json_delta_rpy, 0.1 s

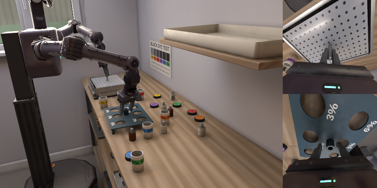R 459 -377 61, -15 31 -94, -91 -41 1, 54. L 439 198 126, 16 -7 -98, 43 90 0, 13. Base. Camera 246 -1588 587, 23 91 -33, 96 -26 -6

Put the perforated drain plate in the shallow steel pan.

{"right": {"position": {"x": -0.4, "y": 0.4, "z": -1.3}}, "left": {"position": {"x": -0.6, "y": 0.0, "z": -11.2}, "grip": 0.00}}
